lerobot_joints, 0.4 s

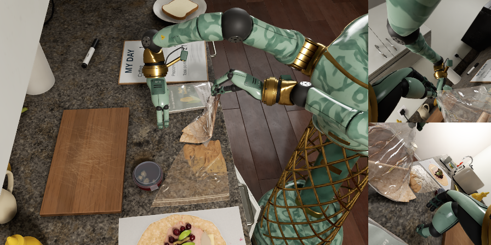R joints 133 20 -54 76 -115 81 58, 386 -386 49, 0 0 -100, 71 71 0, 43, tips 13 11 104, 18 67 105, 3 67 105. L joints 114 -15 82 100 12 48 -71, 303 -278 155, 34 -66 -67, -31 60 -74, 0, tips 13 -37 105, 18 -46 107, 3 -40 105. Torso joints 650. Camera 792 71 779, -45 -43 -78, -66 75 -2
{"right_j1.pos": 132.9, "right_j2.pos": 20.4, "right_j3.pos": -53.7, "right_j4.pos": 75.7, "right_j5.pos": -115.1, "right_j6.pos": 80.6, "right_j7.pos": 57.6, "right_grip.pos": 54, "right_thumb_x.pos": 12.6, "right_thumb_y.pos": 11.2, "right_thumb_z.pos": 103.9, "right_index_x.pos": 17.5, "right_index_y.pos": 67.2, "right_index_z.pos": 105.1, "right_middle_x.pos": 3.4, "right_middle_y.pos": 66.9, "right_middle_z.pos": 104.9, "left_j1.pos": 113.9, "left_j2.pos": -15.0, "left_j3.pos": 81.7, "left_j4.pos": 99.7, "left_j5.pos": 11.8, "left_j6.pos": 47.5, "left_j7.pos": -71.1, "left_grip.pos": 0, "left_thumb_x.pos": 12.9, "left_thumb_y.pos": -37.1, "left_thumb_z.pos": 105.2, "left_index_x.pos": 17.9, "left_index_y.pos": -45.9, "left_index_z.pos": 106.5, "left_middle_x.pos": 2.9, "left_middle_y.pos": -40.3, "left_middle_z.pos": 105.4, "t1.pos": 650.0}

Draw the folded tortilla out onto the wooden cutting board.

{"right_j1.pos": 132.9, "right_j2.pos": 20.4, "right_j3.pos": -53.7, "right_j4.pos": 75.7, "right_j5.pos": -115.1, "right_j6.pos": 80.6, "right_j7.pos": 57.6, "right_grip.pos": 54, "right_thumb_x.pos": 12.5, "right_thumb_y.pos": 11.4, "right_thumb_z.pos": 104.0, "right_index_x.pos": 17.5, "right_index_y.pos": 66.8, "right_index_z.pos": 105.1, "right_middle_x.pos": 3.4, "right_middle_y.pos": 67.1, "right_middle_z.pos": 104.8, "left_j1.pos": 113.9, "left_j2.pos": -14.9, "left_j3.pos": 81.7, "left_j4.pos": 99.7, "left_j5.pos": 11.8, "left_j6.pos": 47.5, "left_j7.pos": -71.1, "left_grip.pos": 0, "left_thumb_x.pos": 14.2, "left_thumb_y.pos": -55.4, "left_thumb_z.pos": 98.0, "left_index_x.pos": 16.5, "left_index_y.pos": -32.1, "left_index_z.pos": 101.1, "left_middle_x.pos": 3.8, "left_middle_y.pos": -35.6, "left_middle_z.pos": 102.5, "t1.pos": 650.0}
